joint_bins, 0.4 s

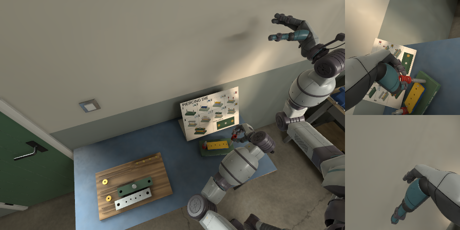R joints 65 39 16 128 23 -91 100, 622 -470 741, 93 36 0, 36 -93 6, 119, tips 21 -14 152, 30 130 154, 6 130 155. L joints 64 -1 -72 113 12 -96 15, 507 -287 161, 39 23 -89, -51 86 0, 19, tips 21 -37 153, 33 -76 154, 9 -77 154. Torso joints 530. Base. Camera 418 318 1156, 41 -37 -83, -71 -71 -3

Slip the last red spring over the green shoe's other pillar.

128 128 128 128 128 128 128 255 128 128 128 128 128 128 128 128 128 124 132 121 124 123 138 131 8 128 128 128 128 128 128 128 128 128 128 128 128 128
